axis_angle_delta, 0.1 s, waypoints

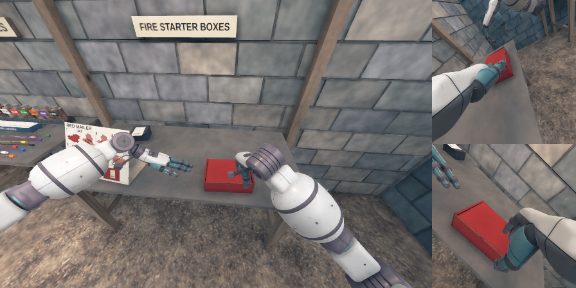R 631 -72 942, 8 -7 -99, 97 22 6, 69, tips 21 10 154, 29 107 156, 6 94 152. L 642 300 883, 3 -10 -99, -24 97 -10, 35, tips 73 -128 92, 37 -177 120, 6 -189 126. Base. Camera 201 8 1456, 78 7 -62, 10 -100 0

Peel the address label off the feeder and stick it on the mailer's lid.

right position: 0.0 0.1 -0.1; gripper: 7.9; thumb: 0.1 -2.1 0.0; index: -0.7 2.0 -0.2; middle: 0.2 -3.9 -5.1
left position: 0.1 0.1 -0.1; rotation: -0.69 -0.28 0.66 0.5; thumb: 0.0 0.0 0.0; index: 0.0 0.1 0.1; middle: 0.0 0.0 -0.1
base: 0.0 0.0 0.0
